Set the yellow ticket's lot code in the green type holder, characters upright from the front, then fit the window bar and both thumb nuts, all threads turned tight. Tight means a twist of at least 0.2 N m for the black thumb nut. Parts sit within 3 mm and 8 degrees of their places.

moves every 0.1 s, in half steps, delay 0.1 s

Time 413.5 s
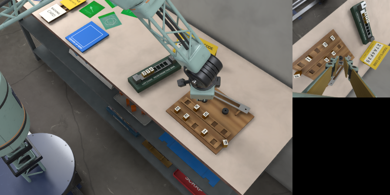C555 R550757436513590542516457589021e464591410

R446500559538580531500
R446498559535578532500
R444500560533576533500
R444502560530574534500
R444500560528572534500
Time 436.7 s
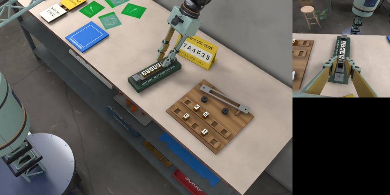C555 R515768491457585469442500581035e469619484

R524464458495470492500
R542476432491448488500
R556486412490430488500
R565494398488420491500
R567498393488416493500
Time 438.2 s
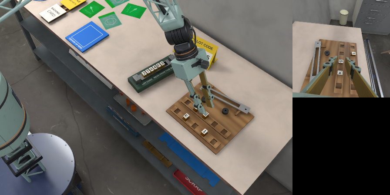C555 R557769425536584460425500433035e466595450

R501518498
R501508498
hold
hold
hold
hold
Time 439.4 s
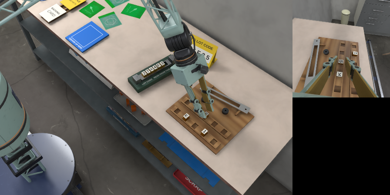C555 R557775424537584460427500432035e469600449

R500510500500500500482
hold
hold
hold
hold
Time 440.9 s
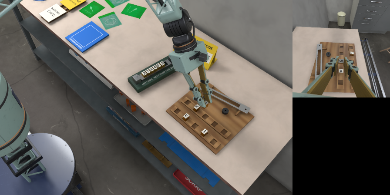C555 R554759430534583457419503442021e463590452

R450490595495564490500
R446498600498568489500
R446504600500568489500
R446504600503570492500
R445504599506572496500
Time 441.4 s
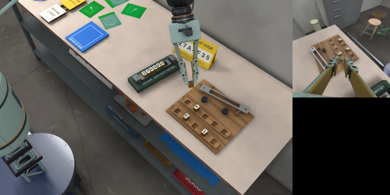C555 R540757456511580441401513498021e460597476

R446502600509574499500
R446504602512574502500
R446506600514574507500
R449510592515570512500
R454514585513562516500
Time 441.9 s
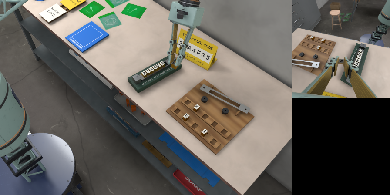C555 R527757480479584450418512556021e463609486

R467520560512546515500
R481522535509528512500
R490520516506514507500
R496516505504506501500
R497510501
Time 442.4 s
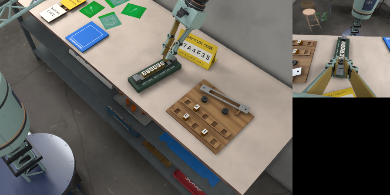C555 R520762494455584469442500582021e469621485

R500504500
hold
hold
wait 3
R499504502
R497508501
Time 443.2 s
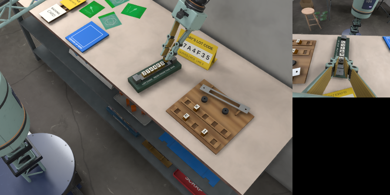C555 R520763494456584469443500582021e469621484

R498518499497500501500
R500524500
R500530500
R500526500
R500518500
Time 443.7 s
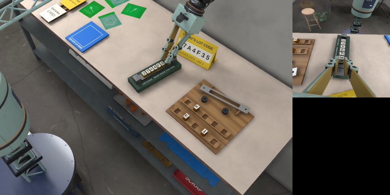C555 R519769494455583468443500582021e471626486

R500512500
hold
hold
R500502500500500500513
hold
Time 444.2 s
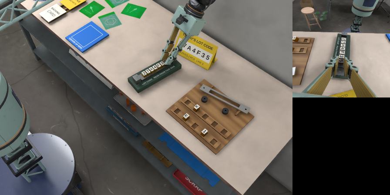C555 R519771494455584468443500582021e471627486

hold
hold
R500498500
R500496500
R500490500
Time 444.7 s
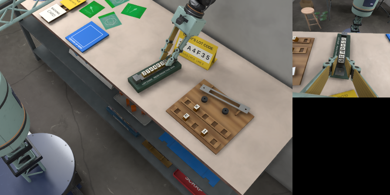C555 R519771494455583468443500582035e471627486

R500480500
R503468497501496498509
R517462487500486494500
R532464476499472491500
R552476457498454489500
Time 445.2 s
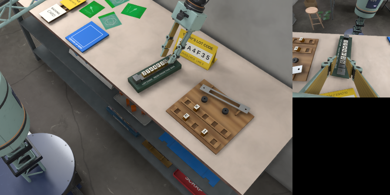C555 R522763492460585465437502578044e469621485

R572486443495436485500
R579494435492426486500
R583498437491422488500
R586500434492420493500
R585500435491420495500
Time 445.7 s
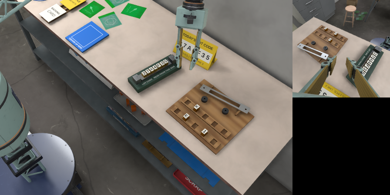C555 R541761476495586449404510526044e465611485

R585498435492422497500
R584498435492422499500
R584500435491422501500
R584504435492424504500
R583516437492428504500
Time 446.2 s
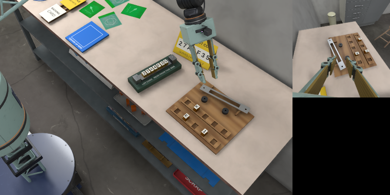C555 R564761459530583452410506456044e465604475

R577530441492434504500
R558546453495446502500
R540552468497462501500
R523546483499480497500
R510536495501492496500
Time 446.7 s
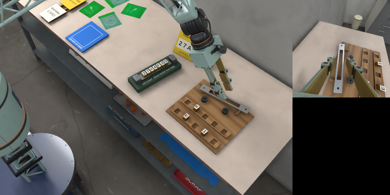C555 R580771446545582466441499420044e471607460

R501522498
R501512498
hold
hold
hold
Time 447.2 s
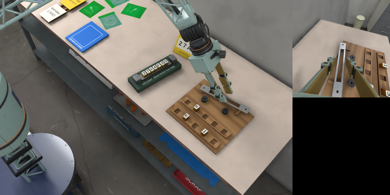C555 R581775446547582467442500418044e473611459

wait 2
R501504498499500502500
R501508498
R502516501
R500518500
R500516500
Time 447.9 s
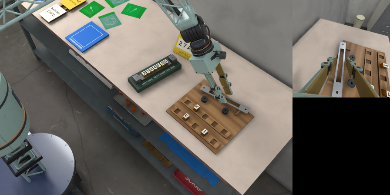C555 R581777446546582467442500418044e474612459

R500510500498500499484
hold
R500502500
hold
hold
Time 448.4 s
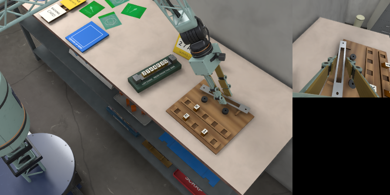C555 R581779446547582466442499419035e474614459

hold
R500500500
R500494500500500500492
R500484500
R499462502
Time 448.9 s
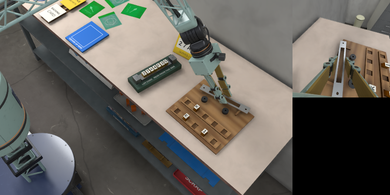C555 R581779446547582466442499419033e474614459

R495442502502504501500
R479430510502516501500
R461434520499530502500
R434454535497548501500
R411478546497566503500
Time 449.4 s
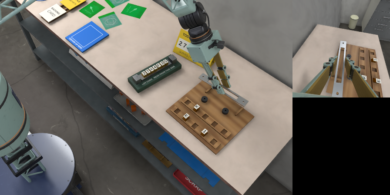C555 R575763449542582461430501428033e468603461

R397492554497576503500
R392500556496580505500
R390502556498580506500
R392504556499580504500
R392502556499580504500
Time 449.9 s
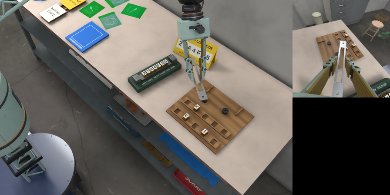C555 R547761463507582443400501490033e465606479

R392502556501580504500
R392504556502580505500
R394502557502580505500
R400504553502576505500
R410506548504570506500
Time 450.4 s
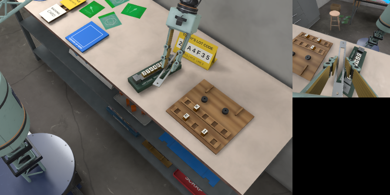C555 R519761478468582453419503559033e465612485

R434510533504552506500
R460512522502532505500
R481512510503516503500
R495510502501506503500
hold
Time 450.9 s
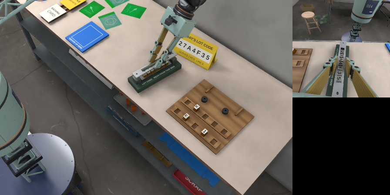C555 R506764485453582467442500582033e467612482

R500504500
hold
hold
hold
hold
hold
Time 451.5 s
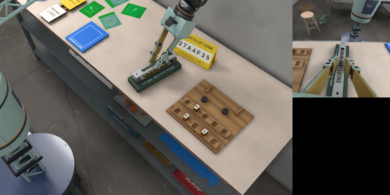C555 R506765485453582467443500582033e467613482

R498502499
R498504499
R500508500
R500512500
R500516500
R500516500501500498500
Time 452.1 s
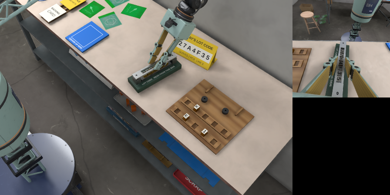C555 R506767485452582467443500582033e468614482

R500510500
R500504500
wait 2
R500500500
hold
R500500500500500500500
hold
R500500500500500500511
hold
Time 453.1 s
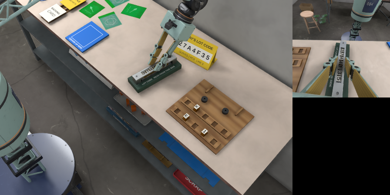C555 R506769485453582467443500582033e468616482

hold
hold
hold
R500498500
R501492498
R501480498
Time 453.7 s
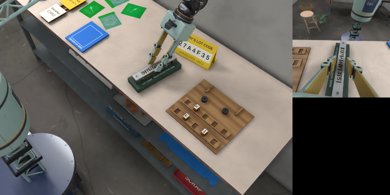C555 R506768485453582467443500582044e468616482

R505472498503498499494
R514470492507492498500
R527474480515482501500
R542482466523470500500
R556492459529462498500
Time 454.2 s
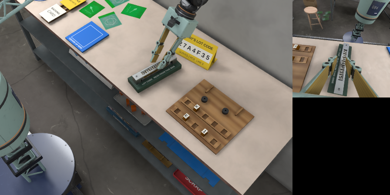C555 R510761482456585469435493575038e466610479

R561498456531458496500
R564500453531454496500
R565498451530452494500
R565500456527452491500
R563502455525452490500
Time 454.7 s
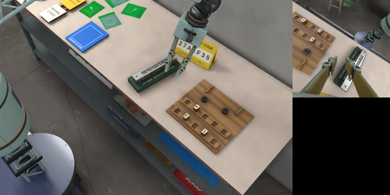C555 R525761470467592479412479542038e468604465

R564500453526450488500
R565500451524450487500
R564500453522450487500
R566502454520450486500
R564506453519450483500
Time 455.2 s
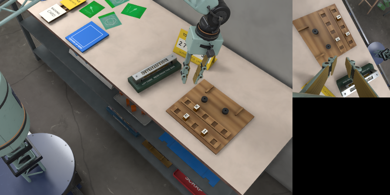C555 R543761457483598489402482492038e469601451

R563520455517450483500
R555538460513456483500
R543552469509468486500
R528554482506478489500
R514548492503490492500
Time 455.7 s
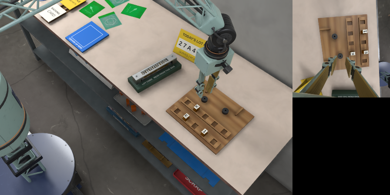C555 R559770445497600499414497449038e473605439

R503536499
R497520501
R499510502
hold
hold
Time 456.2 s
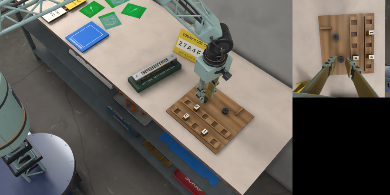C555 R560776445499600500415500447038e476610438

hold
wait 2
R500504500
R499508502501500498500
R501514503
R500518500
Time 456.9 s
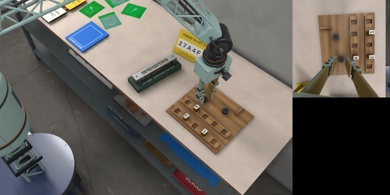C555 R560777445500600500415500447038e476610438

R500518500
R500510500500500500484
hold
R500502500
hold
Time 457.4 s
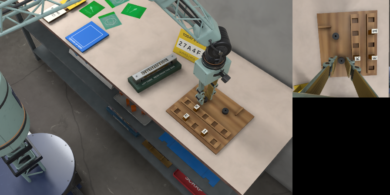C555 R560781445500600500415500447029e477612439

hold
hold
R498500499500500500492
R498494499
R500484500
